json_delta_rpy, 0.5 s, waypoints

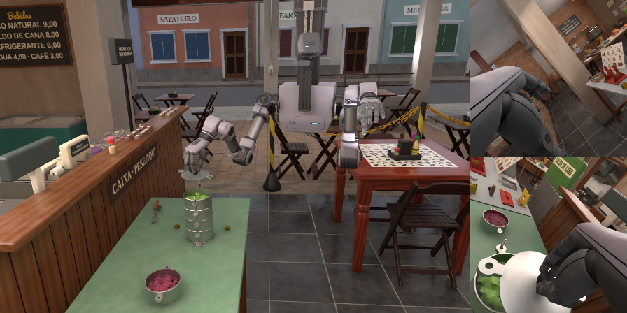R 634 -389 1086, 16 -5 -99, 89 -42 17, 13, tips 15 31 124, 21 59 127, 5 61 125, -11 52 122, -29 54 110. L 566 291 1299, 57 5 -82, -82 -2 -57, 96, tips 15 12 123, 26 -105 124, 5 -106 125, -16 -106 122, -40 -102 103. Base. Camera 1883 248 1601, -89 -32 -31, -33 94 -3

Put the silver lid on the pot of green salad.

{"right": {"position": {"x": 15.7, "y": 8.4, "z": 0.1}, "rotation": {"roll": -0.2, "pitch": -0.1, "yaw": -22.0}, "grip": 0.00, "thumb": {"thumb_x": 5.4, "thumb_y": 34.9, "thumb_z": -15.9}, "index": {"index_x": -2.0, "index_y": -25.1, "index_z": -11.1}, "middle": {"middle_x": 0.0, "middle_y": -11.4, "middle_z": -5.1}, "ring": {"ring_x": 0.3, "ring_y": 0.0, "ring_z": 0.0}, "little": {"little_x": 0.3, "little_y": 0.0, "little_z": 0.0}}, "left": {"position": {"x": 0.0, "y": -0.1, "z": 0.0}, "rotation": {"roll": 0.0, "pitch": 0.1, "yaw": 0.0}}, "base": {"forward": 0.1, "left": 0.0, "turn_left": 0.0}}
